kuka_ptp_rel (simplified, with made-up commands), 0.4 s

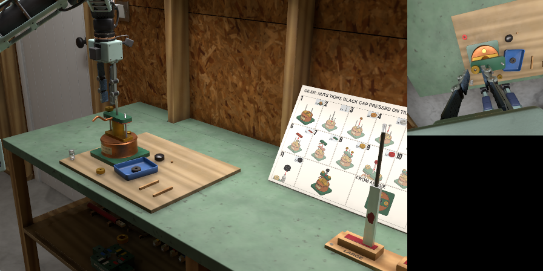R joints 25 58 66 89 -55 70 -133, 557 144 204, -1 1 -100, 7 -100 -1, 34. Torso joints 427. Base. Camera -305 -1131 650, 66 66 -36, 70 -71 0

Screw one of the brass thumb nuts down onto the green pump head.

PTP_REL {A1 0.78, A2 4.57, A3 2.38, A4 0.56, A5 -5.47, A6 0.95, A7 -26.94}
